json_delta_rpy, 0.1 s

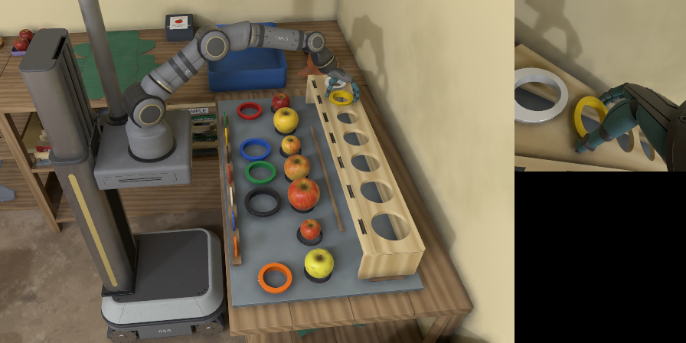R 678 122 137, 2 -2 -100, 94 -34 3, 80, tips 13 -8 104, 18 85 105, 4 84 105. Base. Camera 281 -1105 1028, 7 71 -70, 100 -10 0

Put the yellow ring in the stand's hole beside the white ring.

{"arm": {"position": {"x": -6.8, "y": -13.5, "z": 5.7}, "rotation": {"roll": 0.0, "pitch": 0.0, "yaw": -0.2}, "grip": 1.00, "thumb": {"thumb_x": 0.0, "thumb_y": -1.3, "thumb_z": -1.2}, "index": {"index_x": 0.0, "index_y": 1.6, "index_z": -1.2}, "middle": {"middle_x": 0.0, "middle_y": 2.0, "middle_z": -1.0}}}
